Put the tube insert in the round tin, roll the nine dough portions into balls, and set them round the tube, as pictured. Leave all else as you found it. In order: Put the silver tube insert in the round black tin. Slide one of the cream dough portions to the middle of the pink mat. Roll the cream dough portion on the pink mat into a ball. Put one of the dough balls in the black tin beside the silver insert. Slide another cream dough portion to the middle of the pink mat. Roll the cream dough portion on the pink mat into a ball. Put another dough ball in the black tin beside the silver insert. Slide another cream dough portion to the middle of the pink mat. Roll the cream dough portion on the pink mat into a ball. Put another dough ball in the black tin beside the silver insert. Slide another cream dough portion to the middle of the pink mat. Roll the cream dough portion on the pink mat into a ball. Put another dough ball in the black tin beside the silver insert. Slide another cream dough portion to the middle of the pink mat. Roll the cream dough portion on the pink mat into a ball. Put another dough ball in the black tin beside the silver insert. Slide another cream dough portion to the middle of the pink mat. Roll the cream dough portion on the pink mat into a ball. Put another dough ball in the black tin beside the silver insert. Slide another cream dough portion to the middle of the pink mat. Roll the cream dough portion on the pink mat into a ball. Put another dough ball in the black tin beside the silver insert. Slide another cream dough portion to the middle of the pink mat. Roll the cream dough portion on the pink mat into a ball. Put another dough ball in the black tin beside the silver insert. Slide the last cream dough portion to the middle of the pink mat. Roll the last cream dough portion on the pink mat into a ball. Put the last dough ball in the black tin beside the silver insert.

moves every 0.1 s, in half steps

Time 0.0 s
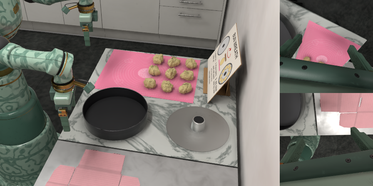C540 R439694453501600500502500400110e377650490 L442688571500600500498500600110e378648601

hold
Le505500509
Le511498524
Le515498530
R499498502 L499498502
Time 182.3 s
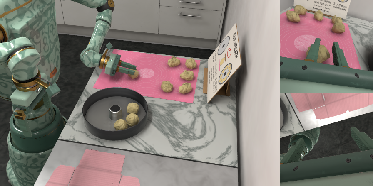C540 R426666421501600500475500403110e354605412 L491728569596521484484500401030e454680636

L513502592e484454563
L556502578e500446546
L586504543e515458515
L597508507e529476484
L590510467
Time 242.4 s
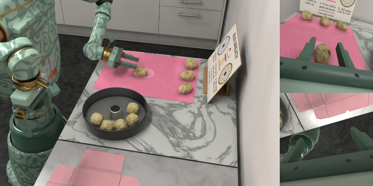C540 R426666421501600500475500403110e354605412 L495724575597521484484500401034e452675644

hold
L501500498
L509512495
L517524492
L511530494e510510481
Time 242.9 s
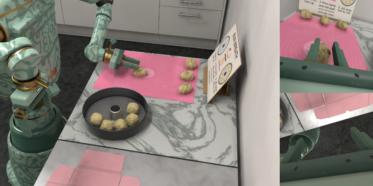C540 R426666421501600500475500403110e354605412 L497727574597521485484500401030e452676642

L504528500
L503514512
L509500525
L530498537
L555502539
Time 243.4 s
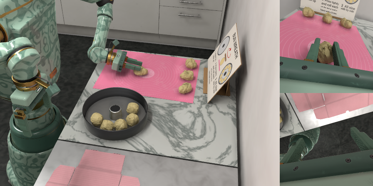C540 R426666421501600500475500403110e354605412 L500730578597521484484500401030e453674643

L579506523
L594510499e531482474
L589510464e539498449
L570512438e536512435
L523508421e525524437
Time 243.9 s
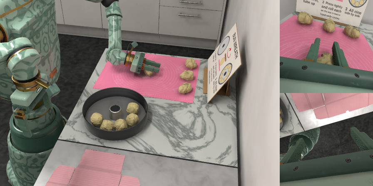C540 R426667421501600500475500403110e354605412 L521731576597520484484499401030e461671635

L473498415e512530446
L430492435e495534472
L406490464e480534496
L402490501e471526522
L408490537e466514544
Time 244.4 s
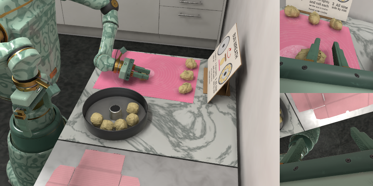C540 R426667421501600500475500403110e354605412 L506730561596521485484500401030e459679631

L436494568e465492561
L471500588e472472566
L518502586
L558504573
L585508541
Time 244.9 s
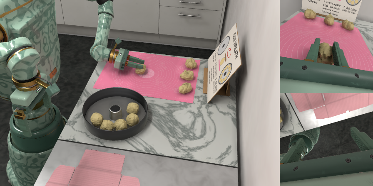C540 R426666421501600500475500403110e354605412 L504729581597520484484500401030e453671645

L593510505
L584510466e538498451
L567508435
L531504413
L487498409
